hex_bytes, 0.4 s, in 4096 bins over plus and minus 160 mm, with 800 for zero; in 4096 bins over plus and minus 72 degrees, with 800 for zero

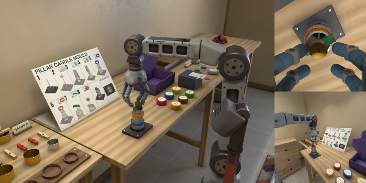R -8 553 1054, 0 100 0, -88 0 -47, 33, tips 18 -25 147, 18 25 147, -18 24 147, -18 -24 146. Base. Camera 695, 0 43 90, 100 0 0

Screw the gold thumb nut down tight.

84A8AD8027FB7F62B7BC9800800800800800800800800800800800800800800800
